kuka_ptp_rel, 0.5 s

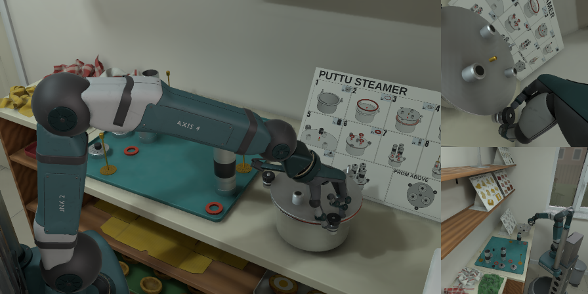R joints 16 3 111 24 -33, 564 -147 136, 7 -36 -93, 98 18 0, 20, tips 15 22 124, 15 71 126, 7 43 71. Torso joints 474. Base. Camera 60 -690 781, 35 75 -56, 90 -43 -2

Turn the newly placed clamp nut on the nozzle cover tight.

PTP_REL {A1 0.91, A2 1.35, A3 -3.18, A4 4.70, A5 10.40}
GRIP(20.2)
SET_middle({middle_x -0.2, middle_y -0.3, middle_z 1.5})
